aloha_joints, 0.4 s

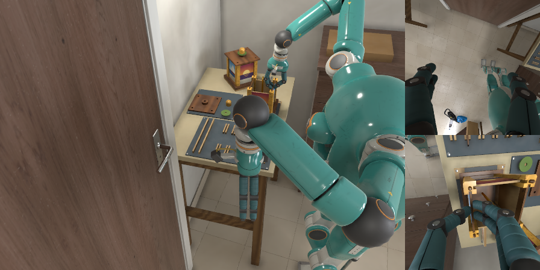R joints 65 131 -79 133 -83 52 -145, 256 -483 151, 10 -5 -99, 96 -26 11, 0, tips 0 -10 145, 12 7 146, -12 7 146. L joints 110 90 -61 98 -65 115 -49, 398 351 417, 0 -1 -100, 0 -100 1, 126, tips 0 75 145, 12 -74 147, -12 -74 147. Torso joints 466. Base. Camera 430 937 1111, 9 -74 -66, -100 -7 -5
[1.924, 1.569, -1.068, 1.717, -1.137, 2.009, -0.854, 1.00, 0.000, 0.075, 0.145, 0.012, -0.074, 0.147, -0.012, -0.074, 0.147, 1.134, 2.294, -1.374, 2.326, -1.442, 0.914, -2.533, 0.00, 0.000, -0.010, 0.145, 0.012, 0.007, 0.146, -0.012, 0.007, 0.146, 0.466, 0.000, 0.000, 0.000]

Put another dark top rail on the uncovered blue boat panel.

[1.924, 1.569, -1.068, 1.717, -1.137, 2.009, -0.854, 1.00, 0.000, 0.075, 0.145, 0.012, -0.074, 0.147, -0.012, -0.074, 0.147, 1.135, 2.294, -1.374, 2.326, -1.441, 0.915, -2.533, 0.02, 0.000, -0.012, 0.145, 0.012, 0.009, 0.147, -0.012, 0.010, 0.146, 0.466, 0.000, 0.000, 0.000]
